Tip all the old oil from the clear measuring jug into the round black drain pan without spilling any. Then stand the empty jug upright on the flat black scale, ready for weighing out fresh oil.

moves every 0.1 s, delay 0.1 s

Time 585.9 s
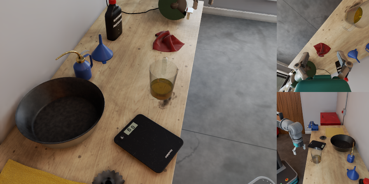C547 R566617487499600500414499449070e581568466

hold
R496500498499502500500
R490500496497505501500
R481500492494510501500
R474499489492514501500
R470498486491516501500
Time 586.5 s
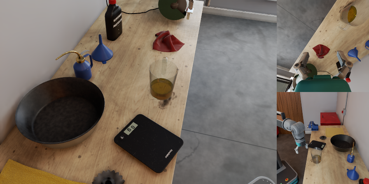C547 R560617484498600494409496459070e578568467

R469498485490516500500
R469497485490516499500
R469496485490515498500
R470496484489515498500
R470495483489515497500
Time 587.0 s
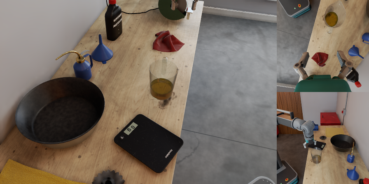C547 R543615476496597477401493489070e563568468

R472495484490514497500
R476495487492512497500
R482496490493509497500
R488497492495506497500
R493498495497503499500
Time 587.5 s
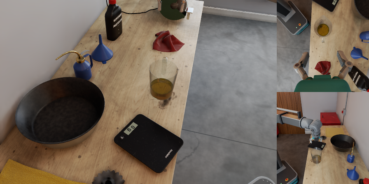C547 R530613469495593463401499512070e551568468

R497499498499501500500
hold
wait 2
R500501500
R500505500e500505500
R500510500e500510500
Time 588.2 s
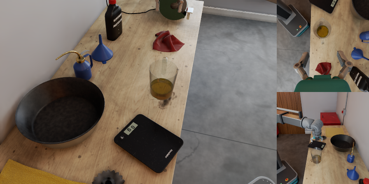C547 R529613468495592461401500513070e549568468

R500515500e501515500
R501520500e500519500
R501524500e500522499
R500528500e500523498
R500529500e500522498
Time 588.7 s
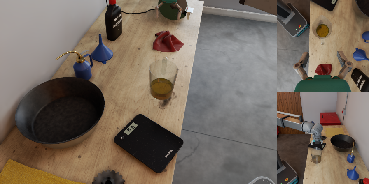C547 R529622468495592462401500513070e549577468

R500527499e500522499
R500527499e500522499
R500527500e500522500
R500526500e500522501
R500528500e500522500
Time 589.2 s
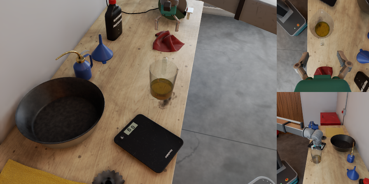C547 R529634468495593463401500513070e549589467

R500528500e500522500
R500527500e500522500
R500527500e500522500
R500528500e500522500
R500527500e500522500
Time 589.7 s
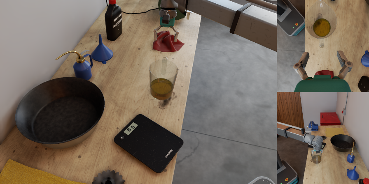C547 R529647468495593463401500513070e549602467

R500527500e500522500
R500527500e500522500
R500526500e500522500
R500527500e500522500
R500526500e500522500
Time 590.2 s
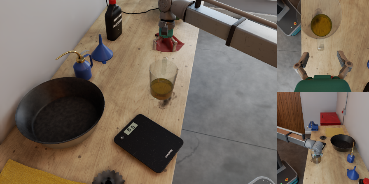C547 R529659468495593463401500513070e549614468

R500524500e500522501
R500520500e500521502
R500514500e500515502
R500506500e500506501
hold
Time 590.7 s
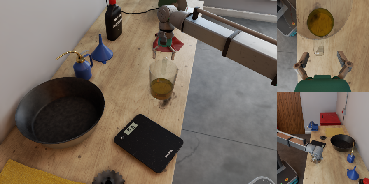C547 R529670468495592461401500513070e549625468

hold
R503499489
R504499479500501500476
R503499478
R500500485
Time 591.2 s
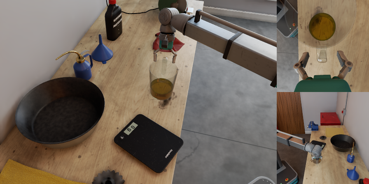C547 R530670462495592461401500514069e550626464

R499500493
R500500498499500500500
hold
R500500500500500500460
R500500500500500500460
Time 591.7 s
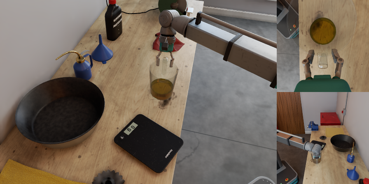C547 R530671459495592461401500514046e551626460

R500500500500500500460
R501500500500500500460
R501500499500500500464
hold
hold
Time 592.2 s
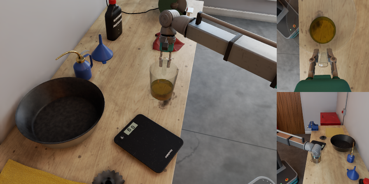C547 R530671459494592461401500514021e551626460

hold
hold
hold
R500498500
R500494500e499494500
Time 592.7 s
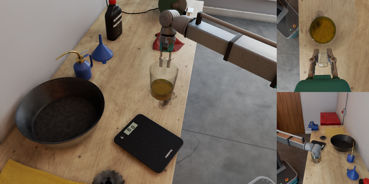C547 R530671459494592461401500514020e551626460

R500487499e499488500
R500479499e500482502
R500473500e500478504
R500469501e500477506
R501469501499500500500e500478505
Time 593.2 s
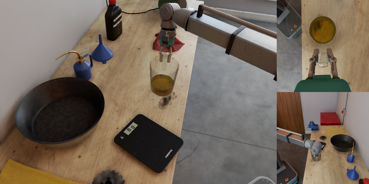C547 R530662459495592461401500514020e551618460

R501470500e500478503
R500471499e500478501
R500471499e500478501
R500470500e500478502
R501470500e500478502
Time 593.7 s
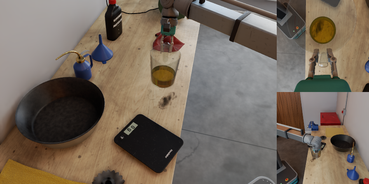C547 R530649459495591460401500514020e551606461

R501471500e500478501
R500471500e500478501
R500471500e500478501
R500473500e500478500
R501477500e500478498
